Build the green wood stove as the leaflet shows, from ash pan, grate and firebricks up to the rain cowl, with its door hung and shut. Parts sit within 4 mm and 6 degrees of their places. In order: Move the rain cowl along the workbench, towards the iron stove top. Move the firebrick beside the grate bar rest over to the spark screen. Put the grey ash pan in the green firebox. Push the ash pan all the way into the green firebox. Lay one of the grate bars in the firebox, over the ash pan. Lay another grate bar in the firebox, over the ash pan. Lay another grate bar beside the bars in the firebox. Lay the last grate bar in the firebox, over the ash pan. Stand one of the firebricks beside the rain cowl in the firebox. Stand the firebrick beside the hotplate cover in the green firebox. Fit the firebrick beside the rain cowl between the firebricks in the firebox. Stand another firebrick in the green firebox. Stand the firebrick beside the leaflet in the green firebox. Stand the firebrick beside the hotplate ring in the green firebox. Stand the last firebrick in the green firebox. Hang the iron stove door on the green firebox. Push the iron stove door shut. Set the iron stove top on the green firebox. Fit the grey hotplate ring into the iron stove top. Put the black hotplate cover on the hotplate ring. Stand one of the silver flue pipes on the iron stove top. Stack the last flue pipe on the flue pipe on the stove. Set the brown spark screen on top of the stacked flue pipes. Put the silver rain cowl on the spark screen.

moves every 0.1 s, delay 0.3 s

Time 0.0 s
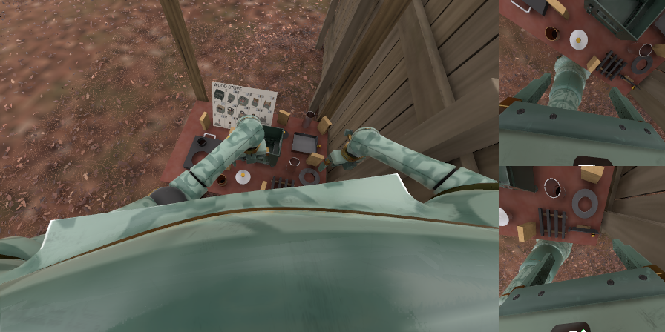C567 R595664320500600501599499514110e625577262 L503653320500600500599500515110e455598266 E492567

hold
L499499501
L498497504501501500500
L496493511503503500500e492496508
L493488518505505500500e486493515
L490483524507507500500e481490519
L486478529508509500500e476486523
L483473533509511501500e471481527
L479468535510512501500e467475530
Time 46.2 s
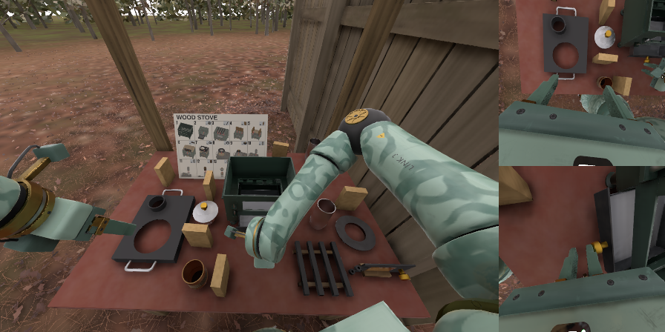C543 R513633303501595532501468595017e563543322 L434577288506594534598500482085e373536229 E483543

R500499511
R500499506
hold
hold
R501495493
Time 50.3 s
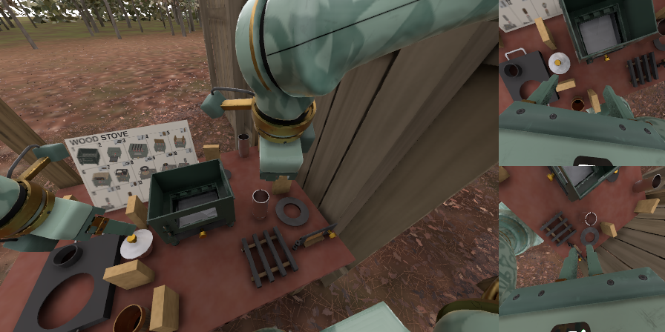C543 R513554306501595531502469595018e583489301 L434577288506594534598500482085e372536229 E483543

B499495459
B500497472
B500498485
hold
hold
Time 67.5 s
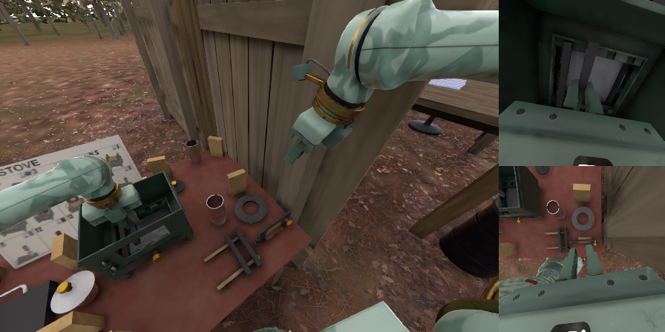C543 R527557320475594525569500572018e613507296 L415618309500600499580501560013e382555246 E483543

L502502498
L504505496501500500500
L505506495
L504505496
L502505497
L500505499
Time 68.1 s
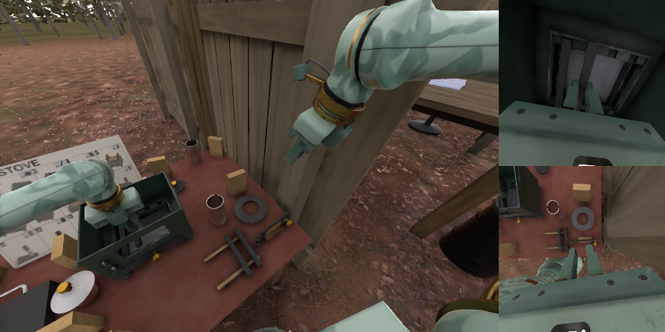C543 R527557320475594525569500572018e613507296 L416619308500600500580500560013e382556246 E483543

L499506499
L499506499
L499504499
hold
L501500500
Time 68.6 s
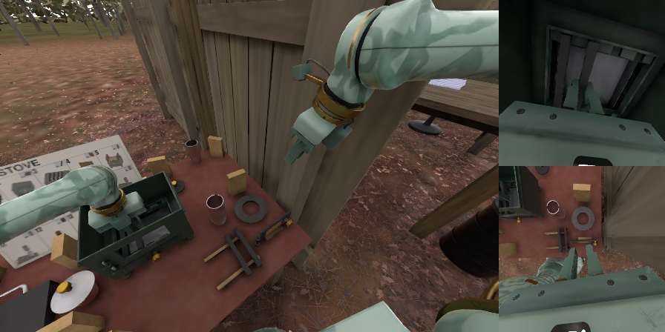C543 R527557320475594525569500572018e613507296 L416623307500600500580500560013e382557245 E483543

L503500501
hold
hold
L501500500
L500502499
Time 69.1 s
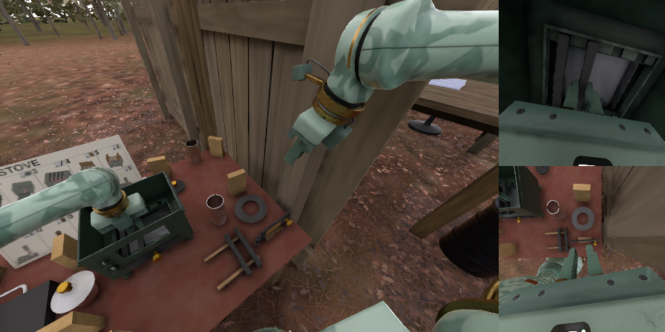C543 R527557320475594525569500572018e613507296 L416624308500600500580500560013e383558246 E483543

hold
hold
hold
L500500500500500500514
L500498500500500500508
L500488499
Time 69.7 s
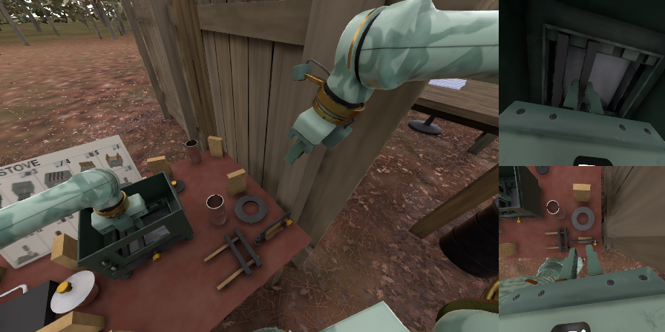C543 R527557320475594525569500572018e613507296 L416625308500600500580500560013e383559245 E483543

L500476499
L499463500
L500454500
L504449499500500500500
L510450498e499477505
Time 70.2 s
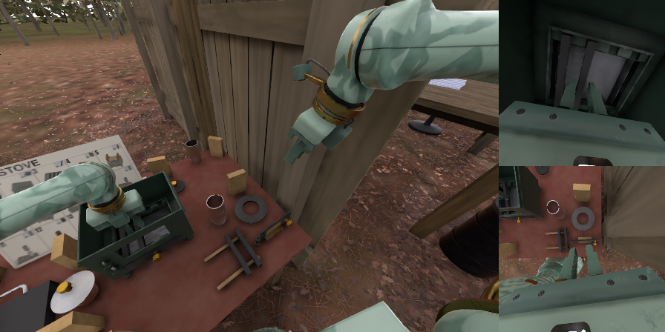C543 R527557320475594525569500572018e613507296 L416618308500600501580500560021e382556245 E483543

L525461496
L540475495499500500503
L549488493
L552497492
L553501492
